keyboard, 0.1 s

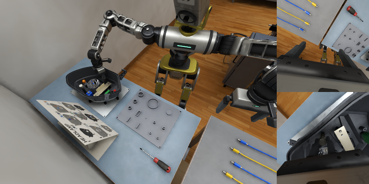R -319 728 659, 0 100 1, 52 0 -85, 23. L 339 470 206, 0 100 0, -95 0 32, 110. Base. Camera 836, -5 82 57, 100 7 0

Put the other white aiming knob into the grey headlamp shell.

R> f2 x23
